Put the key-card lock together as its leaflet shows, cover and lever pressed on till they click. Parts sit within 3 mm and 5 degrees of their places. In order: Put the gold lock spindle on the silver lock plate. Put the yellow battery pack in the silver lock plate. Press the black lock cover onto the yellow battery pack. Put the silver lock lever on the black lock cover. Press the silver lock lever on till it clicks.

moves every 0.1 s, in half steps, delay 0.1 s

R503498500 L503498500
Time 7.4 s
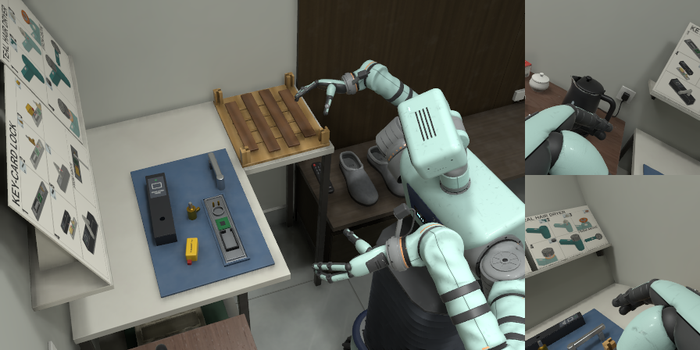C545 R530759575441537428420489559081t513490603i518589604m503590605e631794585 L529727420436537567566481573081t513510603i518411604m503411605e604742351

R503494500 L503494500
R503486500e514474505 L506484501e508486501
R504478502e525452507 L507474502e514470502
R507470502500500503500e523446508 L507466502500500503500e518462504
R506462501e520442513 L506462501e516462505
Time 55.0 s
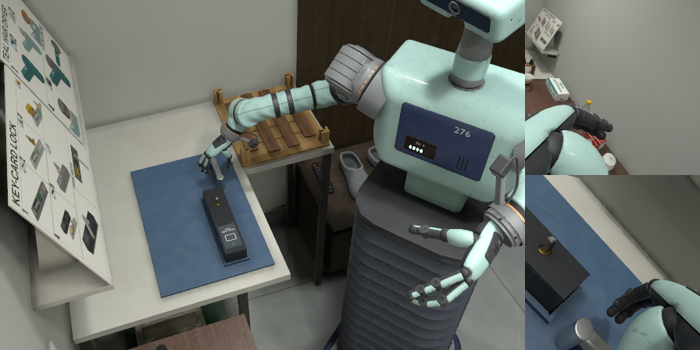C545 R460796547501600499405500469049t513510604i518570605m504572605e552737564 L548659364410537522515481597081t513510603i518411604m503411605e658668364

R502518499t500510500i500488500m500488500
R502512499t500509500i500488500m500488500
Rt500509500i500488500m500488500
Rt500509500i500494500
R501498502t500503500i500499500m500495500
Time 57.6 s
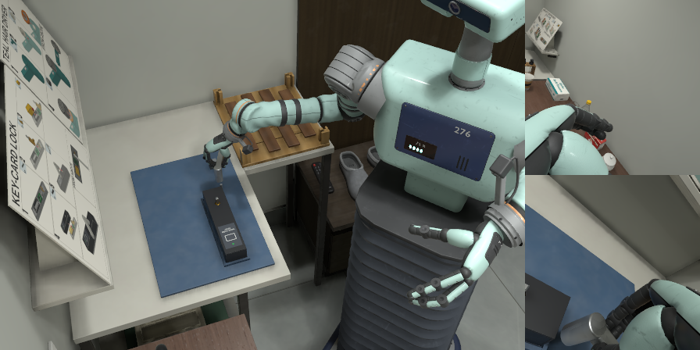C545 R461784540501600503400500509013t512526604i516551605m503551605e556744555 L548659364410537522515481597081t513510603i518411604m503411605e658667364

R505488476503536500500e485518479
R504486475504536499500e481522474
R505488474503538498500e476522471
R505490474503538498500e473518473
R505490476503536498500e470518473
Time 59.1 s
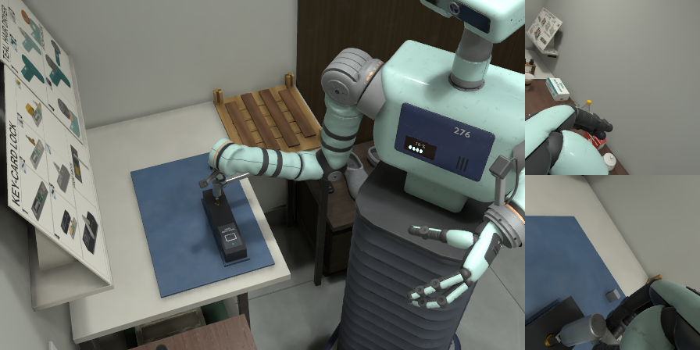C545 R465781520511599504460500592013t511526604i516550605m503551605e538761516 L547659363410537522515481597081t513510603i518411604m503411605e658667364

R502502493502514499500
R502498499
hold
hold
hold
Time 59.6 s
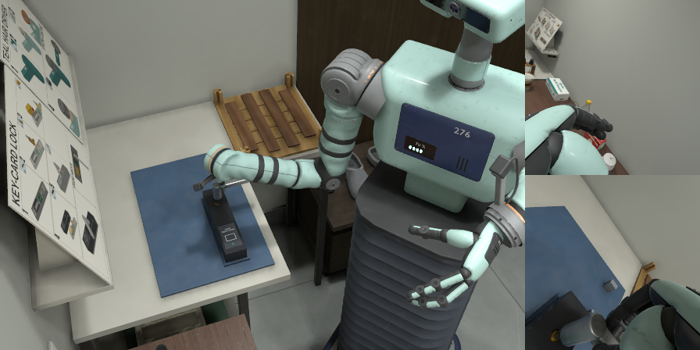C545 R465782519513599504468500595013t511526604i516550605m503551605e536762508 L548659363410537522515481597081t513510603i518411604m503411605e658667364

hold
R501496502
R501496504
hold
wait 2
R498498501503500500500
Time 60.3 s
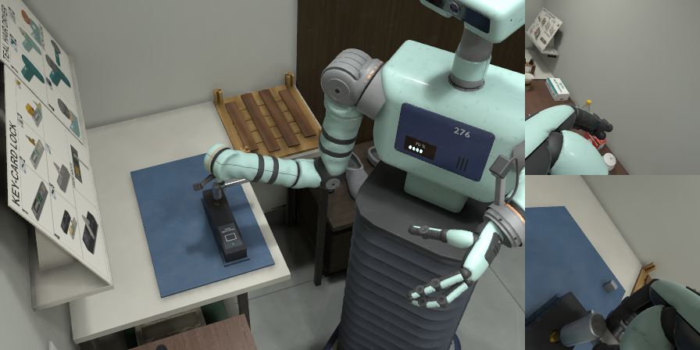C545 R465782519513599504468500595013t511526604i516550605m503551605e536762509 L547659363410537522515481597081t513510603i518411604m503411605e658667364

R498498501506500501500
R498500501
R500502503
R501502502
R501504502
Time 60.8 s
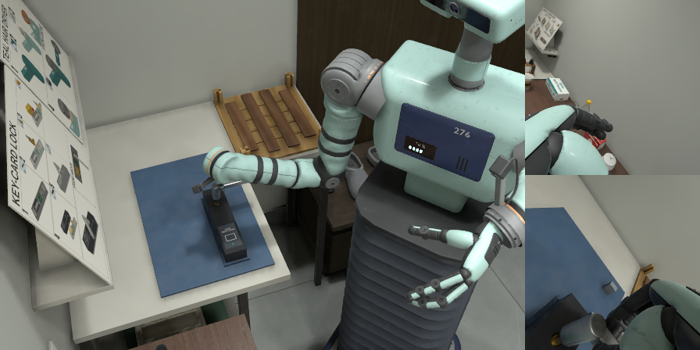C545 R464783519512599507468497595013t511526604i516550605m503551605e536762510 L547659363410537522515481597081t513510603i518411604m503411605e658667364

R501506502
R503506500
R503508500
R501510502
R501510502
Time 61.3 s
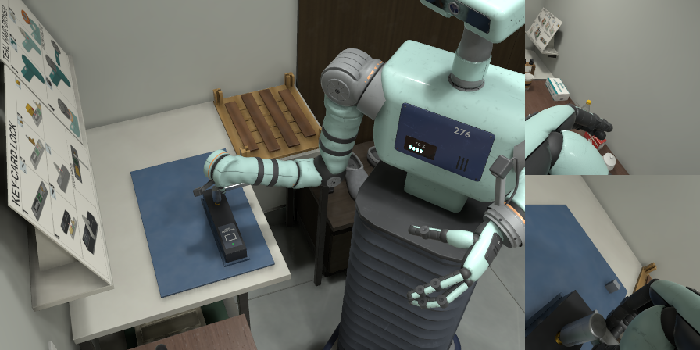C545 R464786519512599507468497595013t511526604i516550605m503551605e537762511 L547659363410537522515481597081t513510603i518411604m503411605e658667364

R501508502
R501506502
R501506502
hold
R501498502
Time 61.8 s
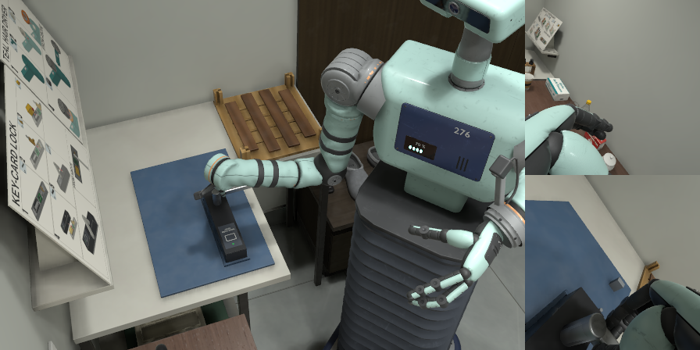C545 R464789519512599507468497595013t511526604i516550605m503551605e537762512 L547659363410537522515481597081t513510603i518411604m503411605e658667364

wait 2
Rt501510497i501492498m500497499
R501492502498500501500t499500500i500499500m500499500
R500476500492500513500t500499500i500501500m500501500
R497464500488500524500t500499500i499502500m500502500
R500474500490500517500t500499500m500503500
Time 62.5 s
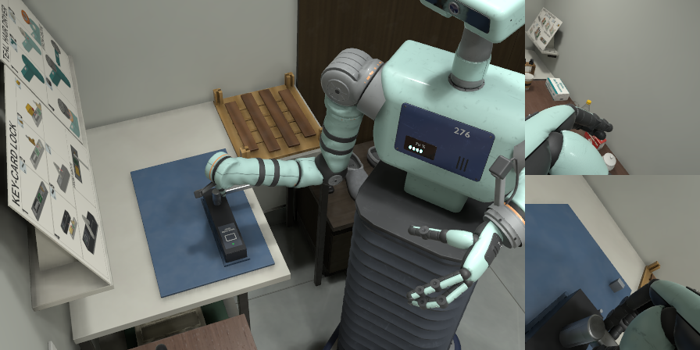C545 R464787519508600504468498595016t511523604i516552606m503552606e538762513 L547659363410537522515481597081t513510603i518411604m503411605e658668364

R503490500t501497500i500505500m500505500
Rt501498500i501505500
Ri502503500
R498498501t501504501i502495500m500496500
R497496500t501505501m500495500
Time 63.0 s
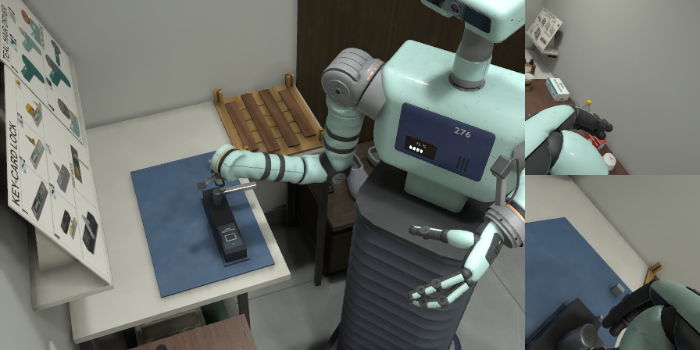C545 R463783518500600500468500595023t512522604i516557606m503557605e540762514 L548659363410537522515481597081t513510603i518411604m503411605e658668364

R494494499t501505500i500493500m500495500
R493494498t501507500i500493500m500494500
R495498496t500506500i500493500m500494500
R495500496t500505500i500493500m500494500
R496500498498500501500t500506499i500495499m500494499
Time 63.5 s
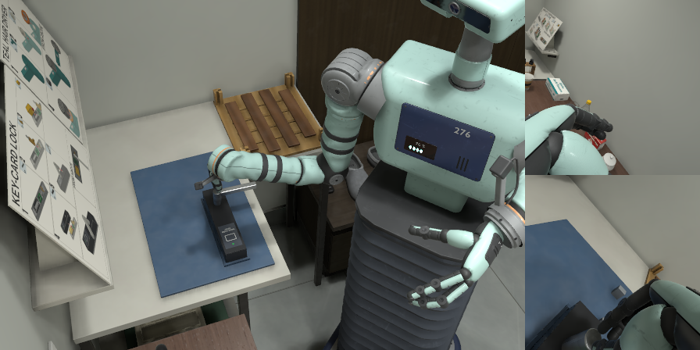C545 R462783517500600500468500595006t513530605i518547606m503549606e538762513 L548659363410537522515481597081t513510603i518411604m503411605e658668364

R497500500m500497499
R497502500t500506498i500496498m500498499
R498504501
R501508502
R501510502
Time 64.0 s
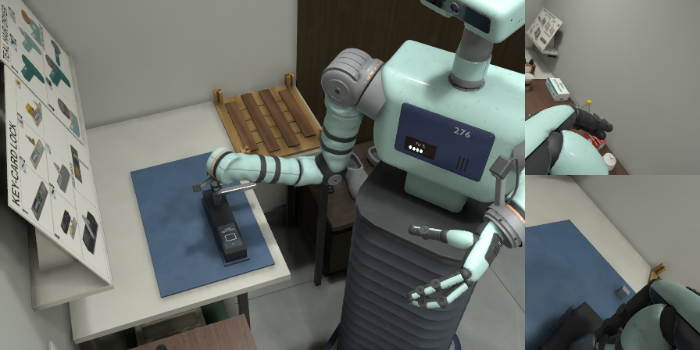C545 R461784517500600500468500595000t512533604i518540605m503543605e538762513 L548659363410537522515481597081t513510603i518411604m503411605e658668364

R501514502t502506498i499498499m500499500
R501520504t502510496i499495498m500497499
R501524504t502514496i499492497e503498518
R501524504t502513496
R500526507
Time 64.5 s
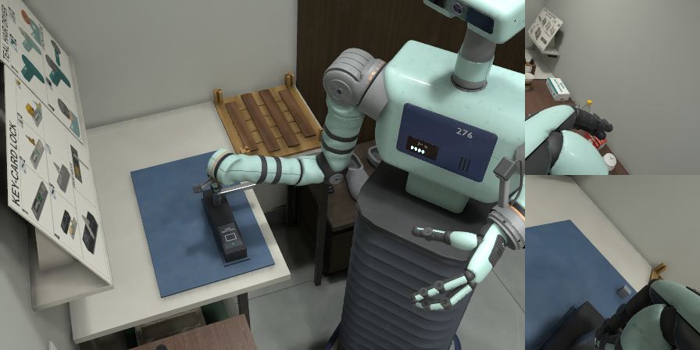C545 R461785516499600500468500595000t512535603i517541605m503542604e537761514 L549659363410537522516481597081t513510603i518411604m503411605e658667364

Rm501497499
hold
hold
R501512504t501508497i499496498m500502500
R502496506t500488503i501515503m499518503
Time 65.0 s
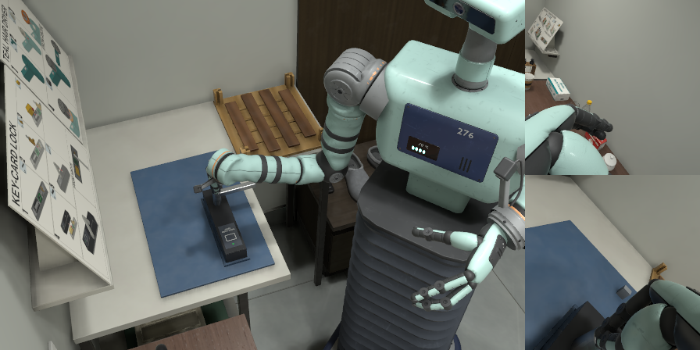C545 R461785516499600499468500595000t513536604i518541605m504541604e537761514 L549659363410537522515481597081t513510603i518411604m503411605e657667364

R502480506t500465503i502535503m499534503
R507464502t501459500i500542500m500535501
R519444498
R533430498t500485497i499516497m500514497
R546426495e511502467
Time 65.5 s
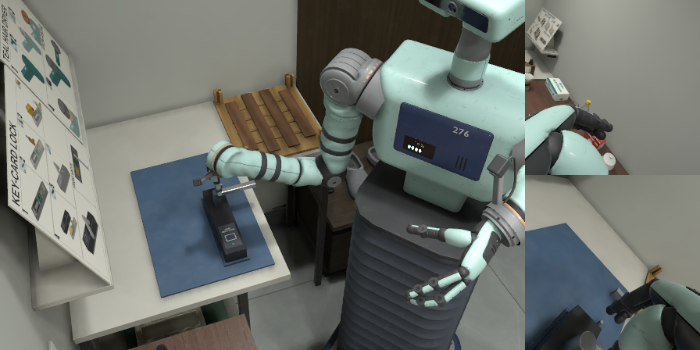C545 R462778517500600499468501595068t513499606i518580607m504578607e538762509 L547659364410537522515481597081t513510603i518411604m503411605e658667364

R556430495e517500475
R562438499m500502500e523500471
R562446499
R549462499
R533476498
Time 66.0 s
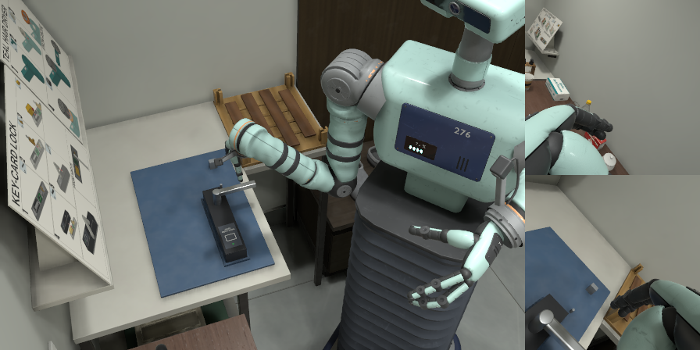C545 R477760515499600499468500595080t512493604i518585606m503586605e543762500 L548659363410537522515481597081t513510603i518411604m503411605e658667364

R517490500
R506496501
hold
hold
hold
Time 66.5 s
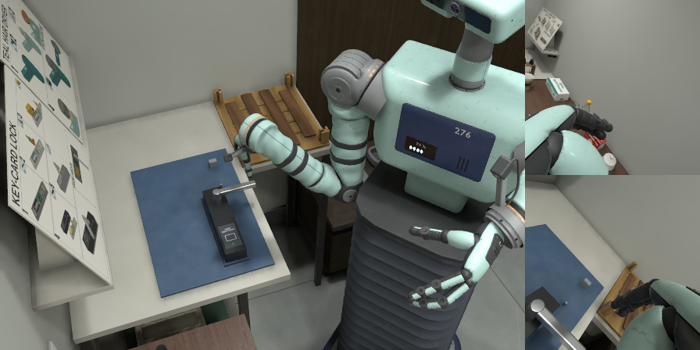C545 R482757515500600500468500595080t512493604i518585606m503586605e546761496 L548659363410537522515481597081t513510603i518411604m503411605e658667364

hold
hold
hold
hold
hold
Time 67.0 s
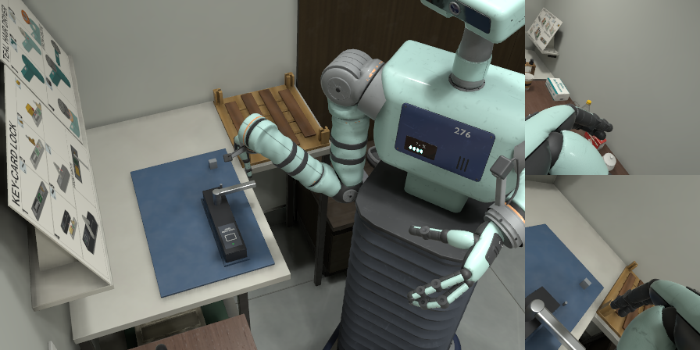C545 R482757515500600500468500595080t512493604i518585606m503586605e545761496 L548659363410537522515481597081t513510603i518411604m503411605e658667364

hold
hold
hold
hold
hold
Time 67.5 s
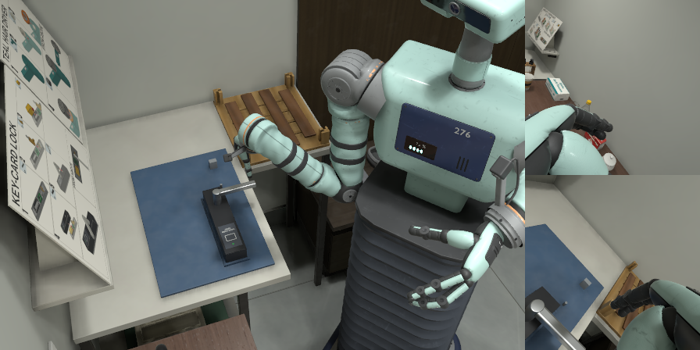C545 R481757515500600500468500595080t512493604i518585606m503586605e545761496 L548659363410537522515481597081t513510603i518411604m503411605e658667364

done
